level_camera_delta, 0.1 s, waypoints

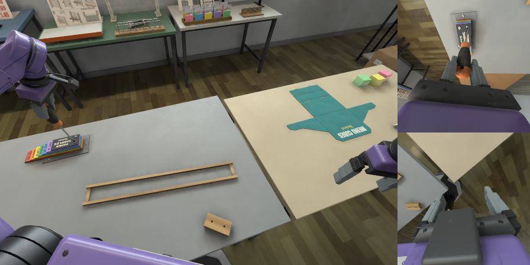R 416 430 180, 0 100 0, 98 0 -19, 94. L -498 405 411, -38 92 -1, 3 0 -100, 33. Base. Camera 1449, 0 79 62, 100 0 0

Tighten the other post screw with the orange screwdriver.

R499500500 L500493499500497499467
